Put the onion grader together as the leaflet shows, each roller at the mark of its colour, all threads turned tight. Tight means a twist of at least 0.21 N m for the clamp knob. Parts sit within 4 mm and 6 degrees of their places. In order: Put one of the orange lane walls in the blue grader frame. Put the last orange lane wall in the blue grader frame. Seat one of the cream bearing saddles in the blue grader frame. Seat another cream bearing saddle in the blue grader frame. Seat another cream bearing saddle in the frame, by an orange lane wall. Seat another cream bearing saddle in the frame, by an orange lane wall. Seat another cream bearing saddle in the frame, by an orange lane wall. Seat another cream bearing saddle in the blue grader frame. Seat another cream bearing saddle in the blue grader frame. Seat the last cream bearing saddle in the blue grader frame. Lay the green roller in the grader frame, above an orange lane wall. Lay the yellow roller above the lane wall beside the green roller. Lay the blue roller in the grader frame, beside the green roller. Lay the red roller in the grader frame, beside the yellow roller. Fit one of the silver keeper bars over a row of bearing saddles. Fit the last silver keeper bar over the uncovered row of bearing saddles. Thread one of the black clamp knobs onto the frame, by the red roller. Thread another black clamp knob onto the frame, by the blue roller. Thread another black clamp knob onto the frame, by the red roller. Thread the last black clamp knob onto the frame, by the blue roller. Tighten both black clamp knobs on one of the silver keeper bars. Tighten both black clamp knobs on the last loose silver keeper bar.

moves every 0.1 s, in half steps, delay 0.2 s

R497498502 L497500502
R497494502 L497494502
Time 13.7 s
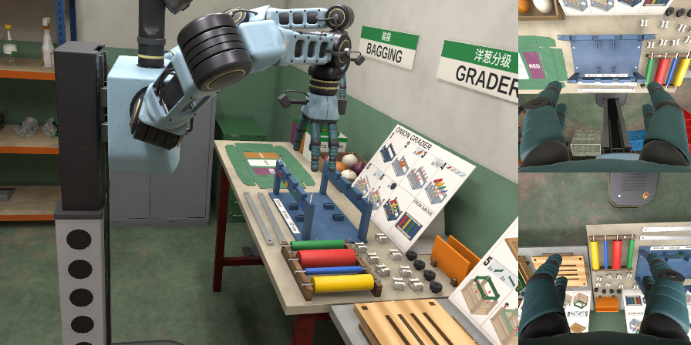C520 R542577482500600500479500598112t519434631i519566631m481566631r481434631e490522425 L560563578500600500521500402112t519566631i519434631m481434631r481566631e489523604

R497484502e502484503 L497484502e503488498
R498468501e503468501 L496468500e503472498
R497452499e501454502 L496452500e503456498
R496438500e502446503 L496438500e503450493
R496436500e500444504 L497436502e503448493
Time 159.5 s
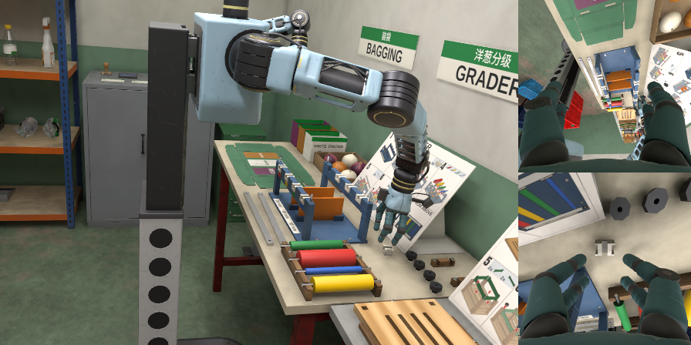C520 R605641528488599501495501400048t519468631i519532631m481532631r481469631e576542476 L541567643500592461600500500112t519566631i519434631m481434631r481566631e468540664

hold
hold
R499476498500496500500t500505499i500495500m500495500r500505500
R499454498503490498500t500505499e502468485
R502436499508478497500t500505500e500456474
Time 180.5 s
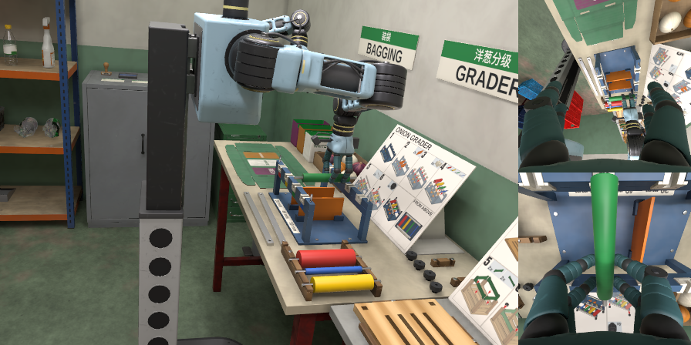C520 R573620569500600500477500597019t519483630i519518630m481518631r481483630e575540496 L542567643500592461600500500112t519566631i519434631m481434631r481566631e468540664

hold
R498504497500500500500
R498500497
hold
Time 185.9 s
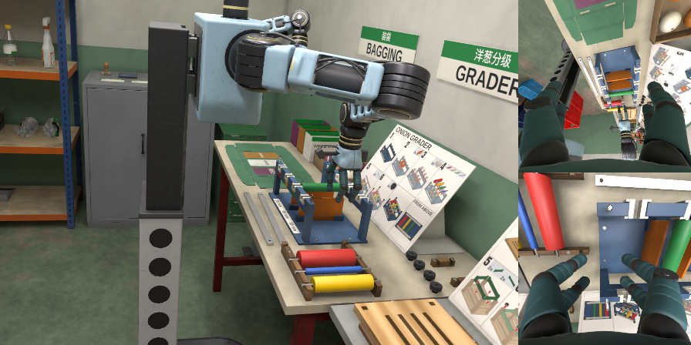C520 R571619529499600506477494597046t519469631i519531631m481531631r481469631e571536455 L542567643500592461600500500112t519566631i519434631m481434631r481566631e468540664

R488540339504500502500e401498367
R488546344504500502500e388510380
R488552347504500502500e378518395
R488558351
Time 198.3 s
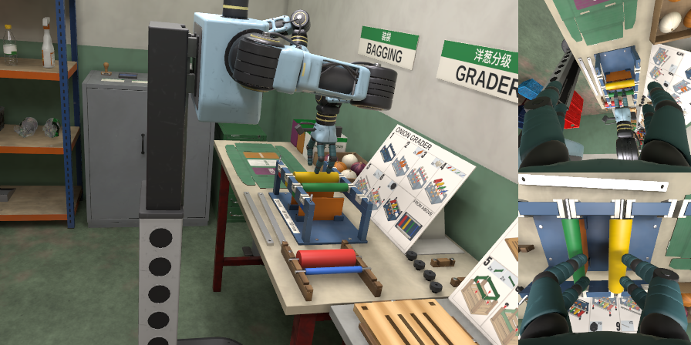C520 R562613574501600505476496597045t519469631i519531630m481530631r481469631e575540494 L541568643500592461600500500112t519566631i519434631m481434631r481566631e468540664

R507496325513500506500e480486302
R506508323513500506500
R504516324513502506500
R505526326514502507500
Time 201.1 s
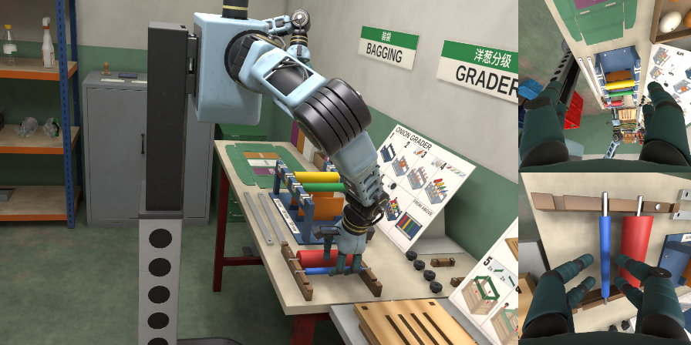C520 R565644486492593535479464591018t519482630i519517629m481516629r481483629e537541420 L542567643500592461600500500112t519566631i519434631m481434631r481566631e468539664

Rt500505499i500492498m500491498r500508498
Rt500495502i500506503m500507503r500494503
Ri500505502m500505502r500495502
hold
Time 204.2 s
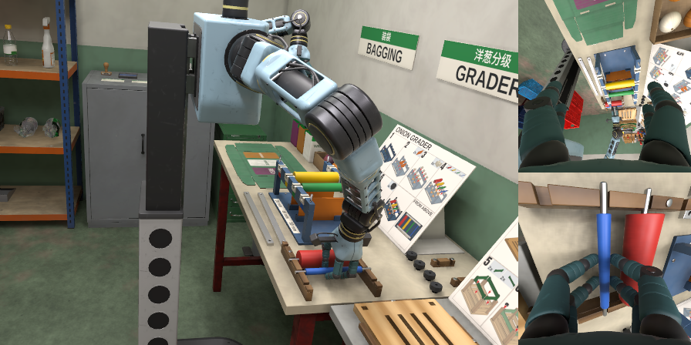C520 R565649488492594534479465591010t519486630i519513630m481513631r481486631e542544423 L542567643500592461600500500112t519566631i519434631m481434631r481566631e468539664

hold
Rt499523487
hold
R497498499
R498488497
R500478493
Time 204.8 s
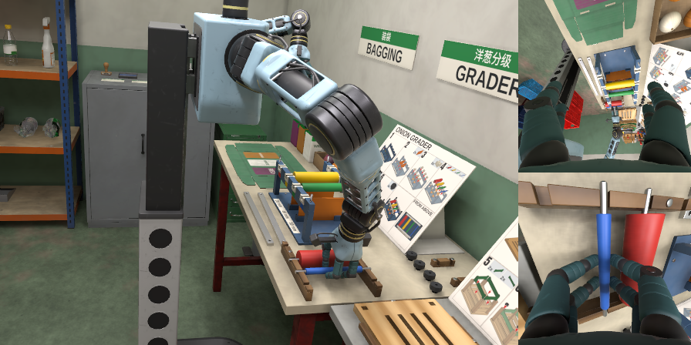C520 R565649488492594534479465591009t518487630i519512630m481512631r481487631e542544423 L542567643500592461600500500112t519566631i519434631m481434631r481566631e468539664

R502460492
R502446496497500499500
R504426521493500497500
R506412551489500498500
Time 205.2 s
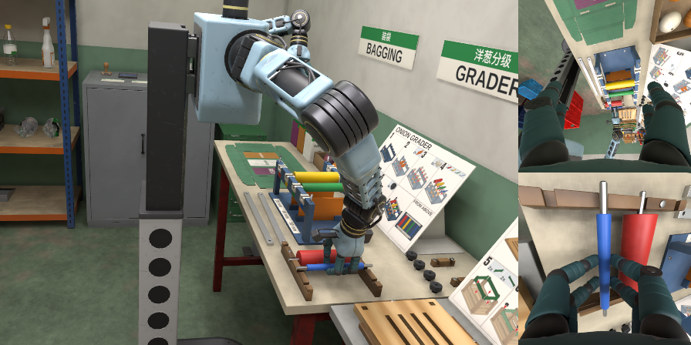C520 R566643487492594533479466591009t518487629i519512630m481512631r481487631e539541421 L542567643500592461600500500112t519566631i519434631m481434631r481566631e468539664

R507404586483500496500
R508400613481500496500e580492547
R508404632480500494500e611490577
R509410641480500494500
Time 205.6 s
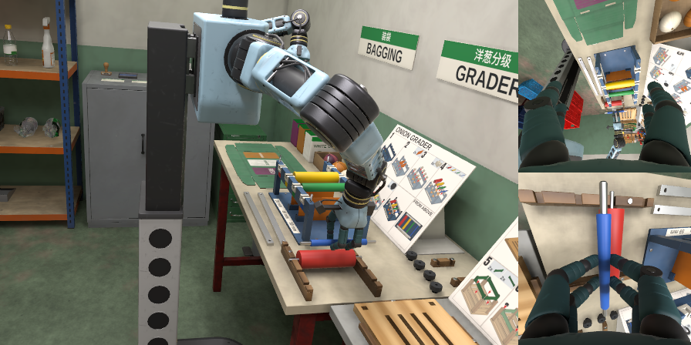C520 R567629499494596526478473594009t518487629i519512630m481512631r481487631e543540423 L541567643500592461600500500112t519566631i519434631m481434631r481566631e468539664

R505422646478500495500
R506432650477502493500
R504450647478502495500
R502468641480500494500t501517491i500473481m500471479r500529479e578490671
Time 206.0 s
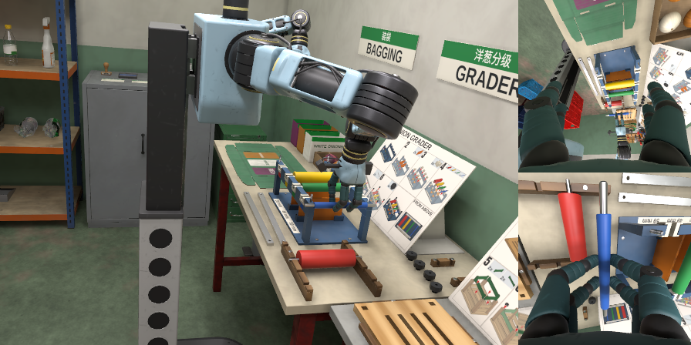C520 R569616522497599513478487597000t518494627i519504627m481505628r481495628e565538443 L542567643500592461600500500112t519566631i519434631m481434631r481566631e468540664

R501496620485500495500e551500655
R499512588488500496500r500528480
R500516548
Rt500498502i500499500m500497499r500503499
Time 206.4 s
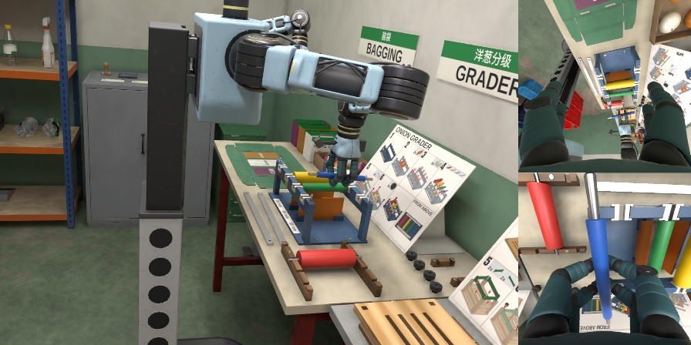C520 R570613543499600501478498598000t519494627i519503627m481504628r481495628e575537469 L542568644500592461600500500112t519566631i519434631m481434631r481566631e468540664

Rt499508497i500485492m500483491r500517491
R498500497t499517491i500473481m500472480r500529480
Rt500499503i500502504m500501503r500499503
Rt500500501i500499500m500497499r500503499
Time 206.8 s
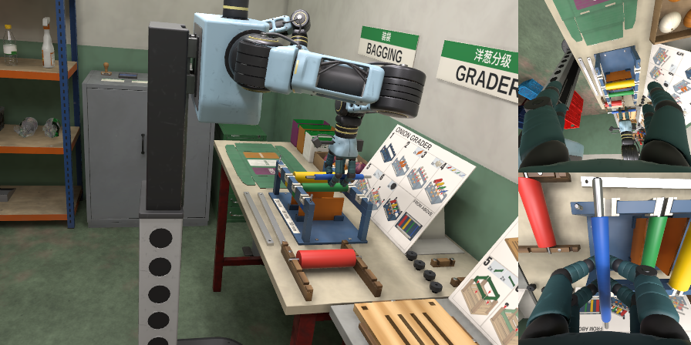C520 R570615545500600500478500598000t518493628i519503627m481505628r481495628e576538472 L542567643500592461600500500112t519566631i519434631m481434631r481566631e468540664

R499506503t500499501i500500501m500499500r500501500
R498518508t500510494i500484490m500483490r500517490
R499526510t500503501i500499501m500498501r500502501
R498530508499498498500t500499501i500501501m500500501r500500501
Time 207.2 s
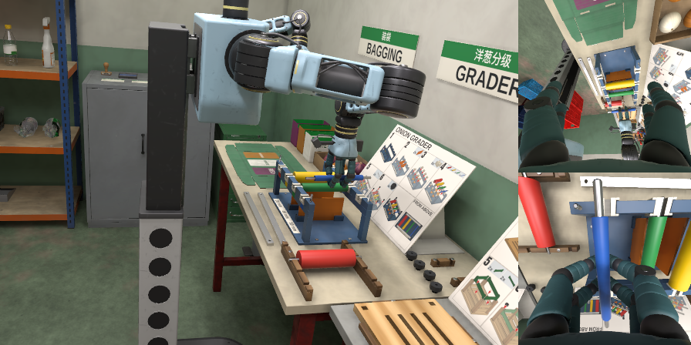C520 R570616546500600501478499598000t518492630i519504629m481506629r481494630e576538473 L541567643500592461600500500112t519566631i519434631m481434631r481566631e468540664

R499524503t500509496i500486493m500486493r500514493
R498516501t500518488i500472480m500472480r500529480
R497508499500500500500t500523485i500466473m500466473r500534473
Ri500468475m500468475r500532475
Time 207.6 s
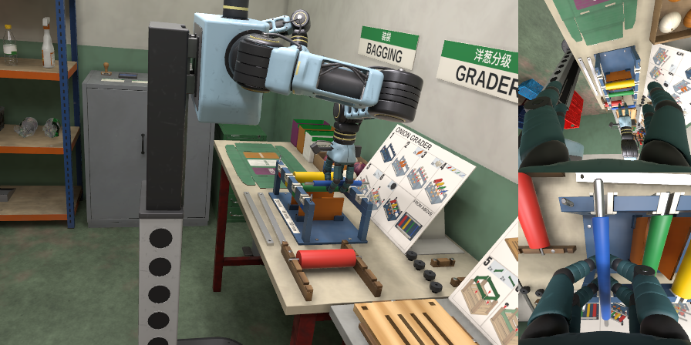C520 R570620548500600500477500597000t518494629i519504629m481505630r481495630e576541475 L542567643500592461600500500112t519566631i519434631m481434631r481566631e468540664

Ri500468475m500468475r500533475
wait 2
R498514497500502500500
R498528497502504499500
R495540496
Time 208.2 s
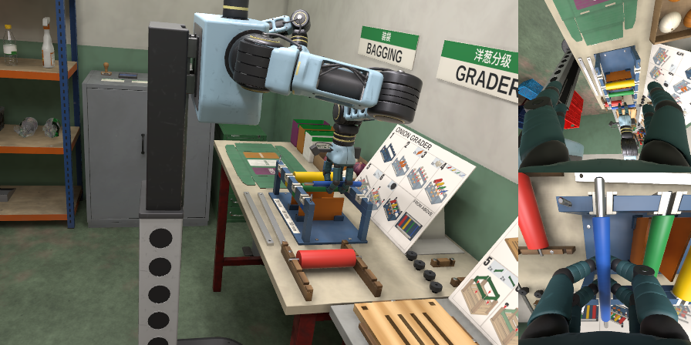C520 R570621548500600500477500597000t518494629i519503629m481504629r481496629e576541475 L542567643500592461600500500112t519566631i519434631m481434631r481566631e468540664

R495542496501504497500
R495534496
R498524497
R496512498500502500500
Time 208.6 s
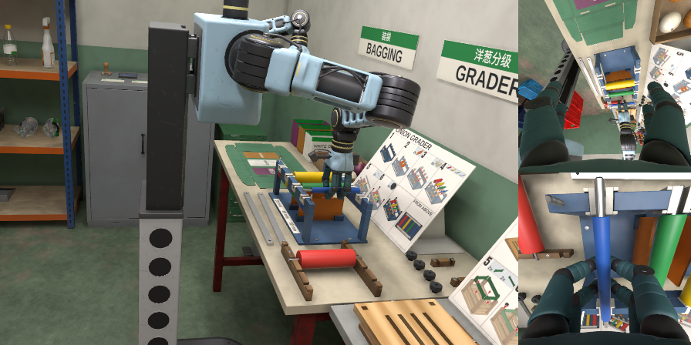C520 R570627547501600500480500598000t518494629i519503629m481504629r481496629e575545476 L542567643500592461600500500112t519566631i519434631m481434631r481566631e468540664

R499504498
hold
hold
hold
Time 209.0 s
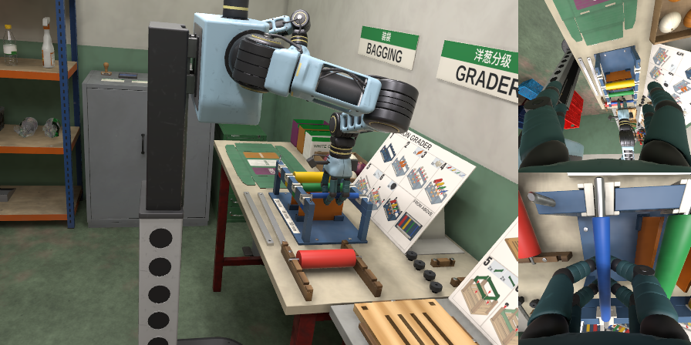C520 R570630547501600500481500598000t518494629i519503629m481504629r481496629e575546477 L542567643500592461600500500112t519566631i519434631m481434631r481566631e468540664

R499510498
R499522498
R499522498
hold
hold
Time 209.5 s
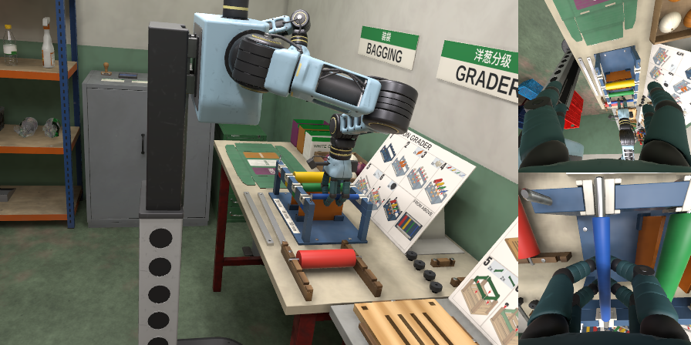C520 R570632548501600500481500598000t518494629i519503629m481504629r481496629e575547477 L542567643500592461600500500112t519566631i519434631m481434631r481566631e468540664

hold
hold
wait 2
R499490498
R499480498t500518489i500471478m500471478r500530478
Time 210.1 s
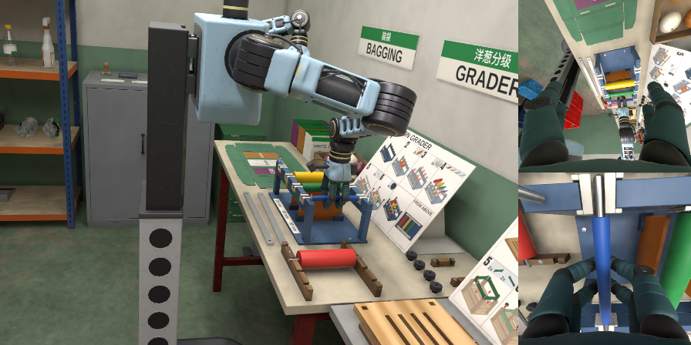C520 R570633548501600500481500598000t518494629i519503629m481504629r481495630e575548477 L542567643500592461600500500112t519566631i519434631m481434631r481566631e468540664

R499472498t500512493i500479486m500479486r500522486
R498472497t500513493i500478486m500478486
R498478497t500520487i500469475m500469475r500532475
Rt500521487m500468475
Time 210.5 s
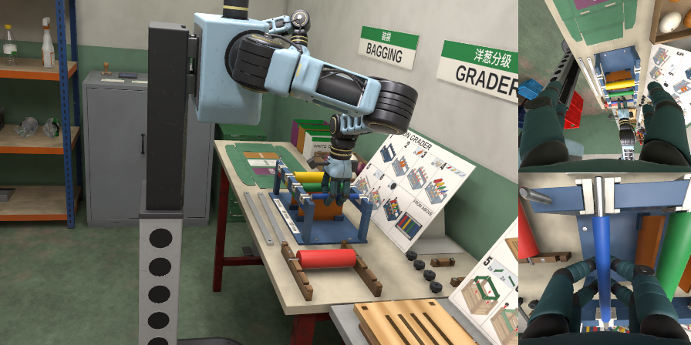C520 R570629548501600500481500598000t518494629i519503629m481505629r481495630e575546476 L542567643500592461600500500112t519566631i519434631m481434631r481566631e468540664

hold
Ri500468475r500533475
hold
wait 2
R499502498
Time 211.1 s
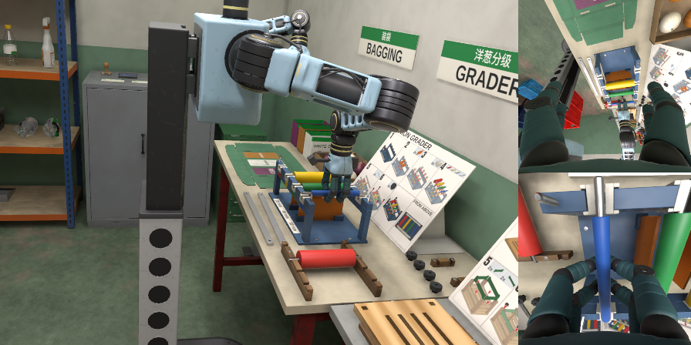C520 R570628548501600500481500598000t518494628i519503629m481504629r481495629e575545476 L542567643500592461600500500112t519566631i519434631m481434631r481566631e468540664

R499506498
R499510498
hold
hold
hold
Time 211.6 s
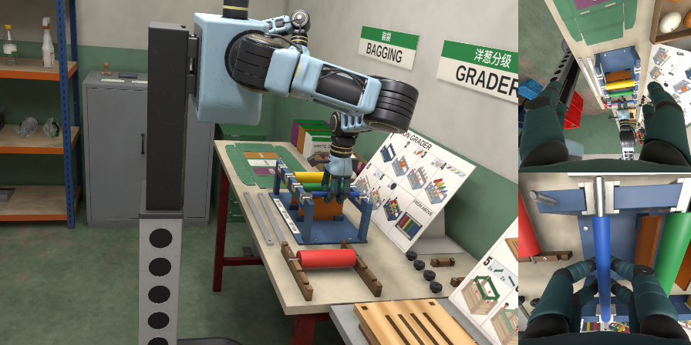C520 R570629548501600500481500598000t518494628i519503629m481504629r481495629e575546477 L542567643500592461600500500112t519566631i519434631m481434631r481566631e468540664

hold
R496500498500498500500
R495502496
hold
R497502495
R498502497
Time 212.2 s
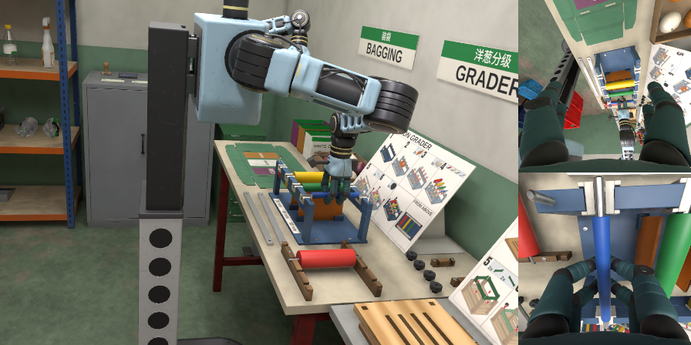C520 R570630548501600500480500598000t518494628i519503629m481504629r481495629e575546477 L542567643500592461600500500112t519566631i519434631m481434631r481566631e468540664

hold
hold
hold
R499510498
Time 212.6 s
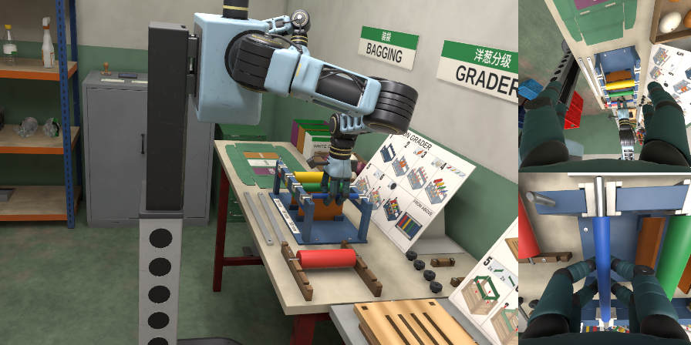C520 R570630547501600500480500598000t518494628i519503629m481504629r481495629e575547476 L542567643500592461600500500112t519566631i519434631m481434631r481566631e468540664

R499518498
R499518498
R499510498
Rt500521487m500468475
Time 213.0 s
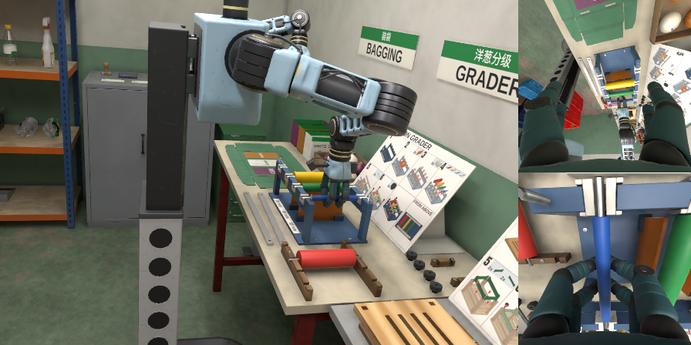C520 R570632547501600500480500598000t518494628i519503629m481504629r481495630e575548477 L542567643500592461600500500112t519566631i519434631m481434631r481566631e468540664

hold
hold
hold
hold
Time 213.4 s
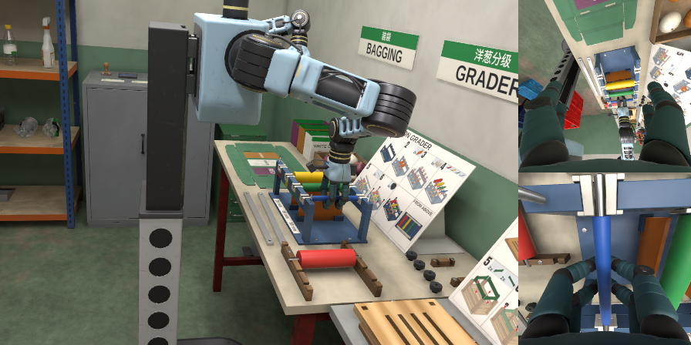C520 R570633548501600500480500598000t518494629i519503629m481504629r481495630e575548477 L542567643500592461600500500112t519566631i519434631m481434631r481566631e468540664

R499490498
R499480498t500516491i500474482m500474482r500526482
R499472498t500510495i500483489m500483489r500518489
R498470497t500503498i500492495m500492495r500508495
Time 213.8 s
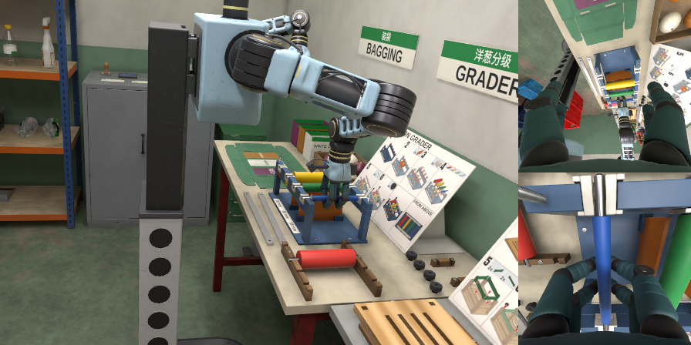C520 R570631548501600500480500598000t518494629i519503629m481504629r481495630e575548477 L542567643500592461600500500112t519566631i519434631m481434631r481566631e468540664

R498478497t500511494i500480487m500480487r500520487
Rt500520487i500469475m500469476r500532475
Rt500521487i500469475m500468475
Rm500469476
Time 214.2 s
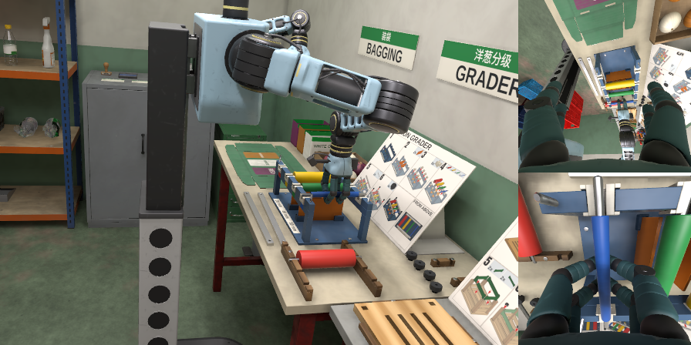C520 R570628547501600500480500598000t518493628i519503628m481504629r481495629e575546476 L542567643500592461600500500112t519566631i519434631m481434631r481566631e468540664

Ri500469476
hold
Rt500521488m500468476r500532475
hold
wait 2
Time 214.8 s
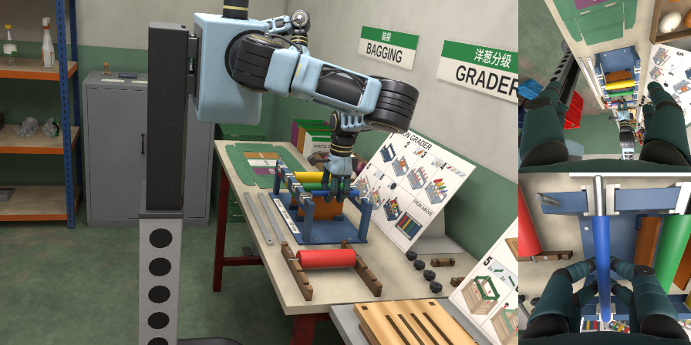C520 R570628547501600500480500598000t518494628i519503628m481504628r481495629e575546476 L542567643500592461600500500112t519566631i519434631m481434631r481566631e468540664

R500502500500502500500
R500506500
R499508498
hold
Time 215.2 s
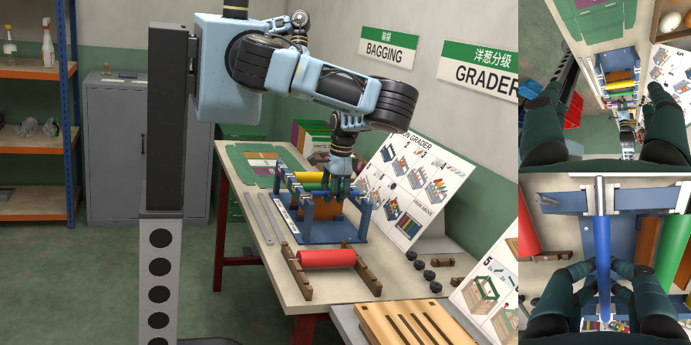C520 R570629548501600500480500598000t518494628i519503629m481504628r481495629e575546476 L542567643500592461600500500112t519566631i519434631m481434631r481566631e468540664

hold
hold
R499500498
hold
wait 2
